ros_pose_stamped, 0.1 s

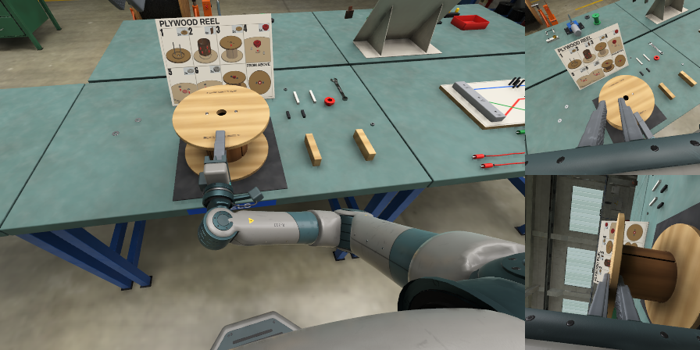R 605 -33 1011, 98 -18 2, 2 -1 -100, 12. L 608 71 1327, 56 -34 -75, -50 -86 1, 24. Base. Camera 127 -18 1448, 59 -16 -79, -26 -97 0
right_pose: {position: {x: 0.6047, y: -0.0326, z: 1.0111}, orientation: {x: -0.449, y: 0.535, z: -0.552, w: 0.456}}
right_gripper: {position: 0.0119}
left_pose: {position: {x: 0.6085, y: 0.0707, z: 1.3272}, orientation: {x: 0.905, y: -0.243, z: 0.337, w: 0.096}}
left_gripper: {position: 0.0239}
base: {forward: 0.0000, left: 0.0000, turn_left: 0.000}

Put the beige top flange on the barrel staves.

right_pose: {position: {x: 0.6045, y: -0.0324, z: 1.0058}, orientation: {x: -0.448, y: 0.539, z: -0.550, w: 0.454}}
right_gripper: {position: 0.0000}
left_pose: {position: {x: 0.6088, y: 0.0705, z: 1.3271}, orientation: {x: 0.905, y: -0.244, z: 0.336, w: 0.095}}
base: {forward: -0.0001, left: -0.0001, turn_left: 0.000}
